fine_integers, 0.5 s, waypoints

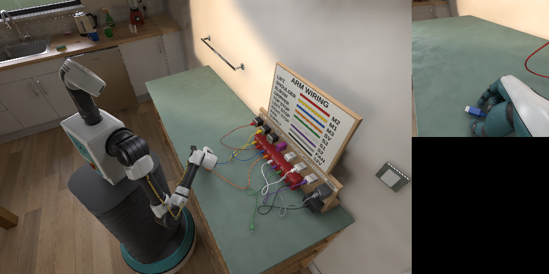R 374 -172 15, -12 57 -81, 98 21 0, 15, tips 14 26 124, 15 68 125, 6 43 74, -10 40 66, -22 39 60. Base. Camera -205 -767 1039, 51 47 -72, 62 -78 -6
37369,-17215,1521,-16396,-20229,-5295,1474,1435,2586,12391,1492,6793,12519,585,4327,7392,-970,4021,6602,-2167,3921,5968,0,0,0

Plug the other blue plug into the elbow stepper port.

37365,-17098,1227,-16482,-20171,-5349,884,1502,2996,12385,1492,6394,12519,572,4332,7407,-973,4019,6611,-2154,3922,5974,3,-3,3
